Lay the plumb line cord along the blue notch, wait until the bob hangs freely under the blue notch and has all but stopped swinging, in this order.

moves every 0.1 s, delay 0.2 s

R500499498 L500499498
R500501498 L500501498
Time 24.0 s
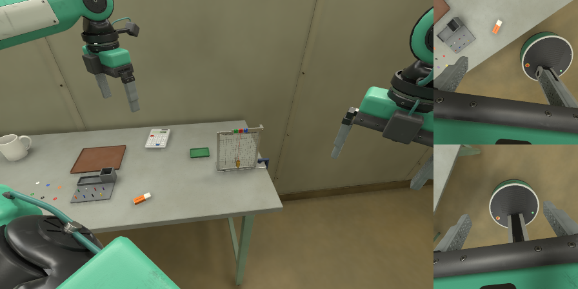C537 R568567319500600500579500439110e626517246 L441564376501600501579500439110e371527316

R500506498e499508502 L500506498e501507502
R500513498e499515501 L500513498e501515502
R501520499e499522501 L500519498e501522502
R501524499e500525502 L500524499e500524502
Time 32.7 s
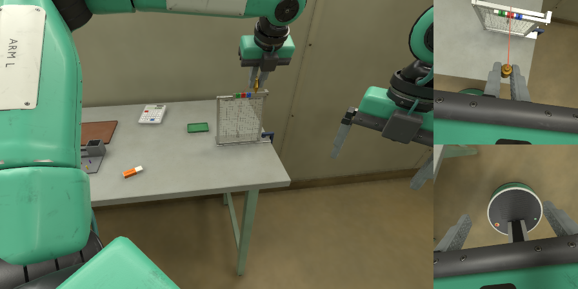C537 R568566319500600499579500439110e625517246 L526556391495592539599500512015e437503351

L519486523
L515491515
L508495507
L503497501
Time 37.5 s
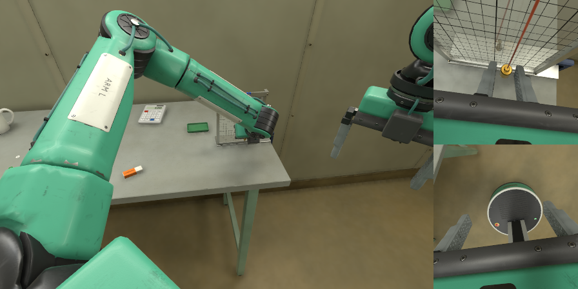C537 R568566319500600499579500439110e625517246 L527618417491571570599500513028e455528366

L503491479498500500506
L504482469496500499500
L504472463494500499507
L504462463494500499500
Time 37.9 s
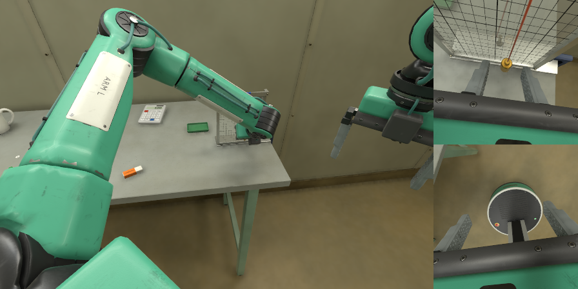C537 R568566319500600499579500439110e625517246 L528617413491572569599500513049e455527365

L504456466493500500507
L504451471493500500500
L504449475493500499505
L503451480493499499500e489483490
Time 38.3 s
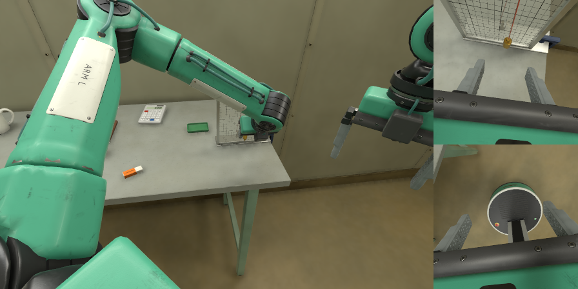C537 R568566319500600499579500439110e625517246 L529603398493578563599500512063e451518361

L502456484494499500500e492487492
L501465489495500500500
L501474492497500500500
L500486495
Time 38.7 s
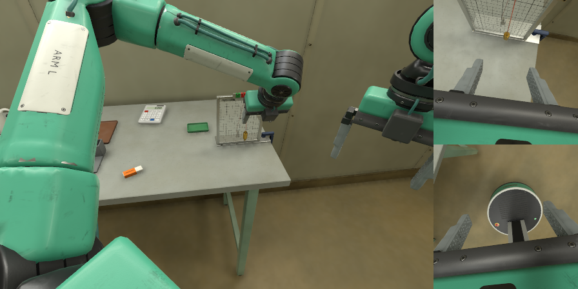C537 R568566319500600499579500439110e625517246 L530583390493583555599500513068e446510357

L501494497500500500503
hold
hold
hold
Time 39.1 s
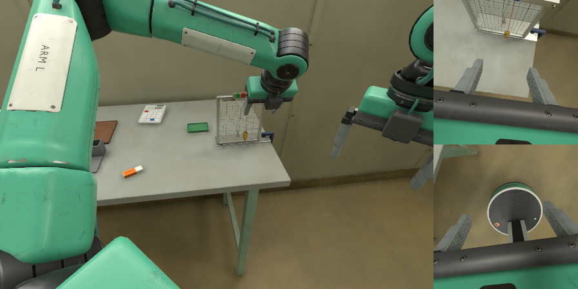C537 R568566319500600499579500439110e625517246 L531577388493585553599500512071e444507355

hold
hold
L500499499
L499499500
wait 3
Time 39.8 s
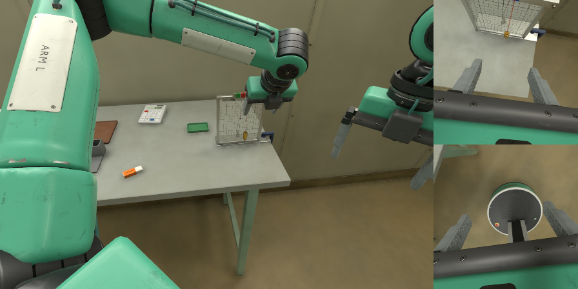C537 R568566319500600499579500439110e625517246 L530577388493585553599500512071e444507355

hold
hold
hold
hold
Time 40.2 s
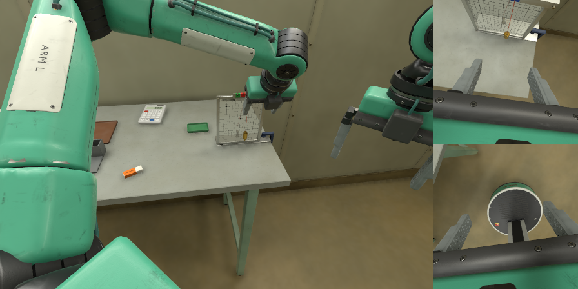C537 R568566319500600499579500439110e625517246 L530577388493585553599500512071e444508355

hold
hold
hold
hold
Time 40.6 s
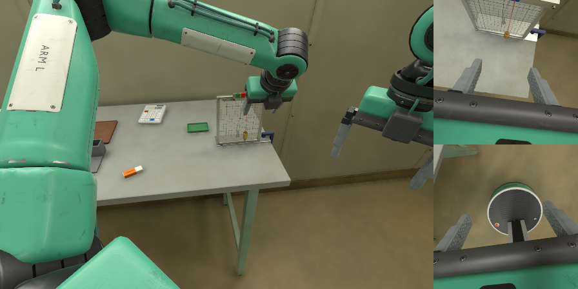C537 R568566319500600499579500439110e625517246 L530577388493585553599500512071e444508355

hold
hold
hold
hold
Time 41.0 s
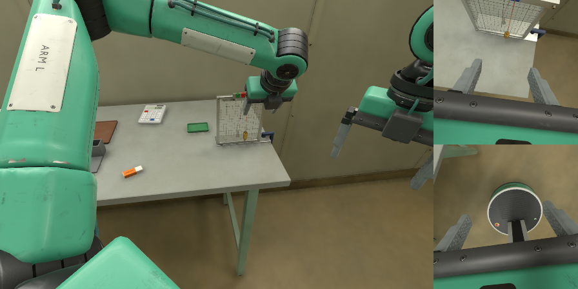C537 R568566319500600499579500439110e625517246 L530577388493585553599500512071e444508355

hold
hold
hold
hold
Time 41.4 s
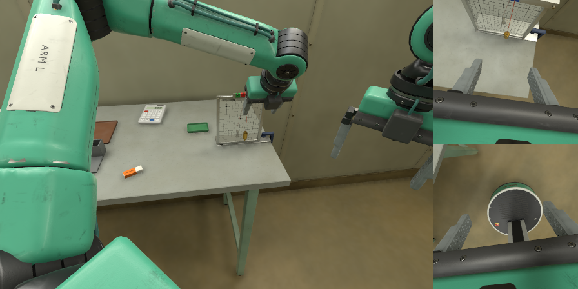C537 R568566319500600499579500439110e625517246 L530577388493585553599500512071e444508355

hold
hold
hold
hold
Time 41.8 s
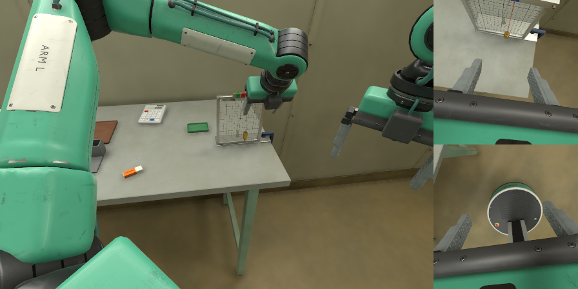C537 R568566319500600499579500439110e625517246 L530577388493585553599500512071e444508355

hold
hold
hold
hold
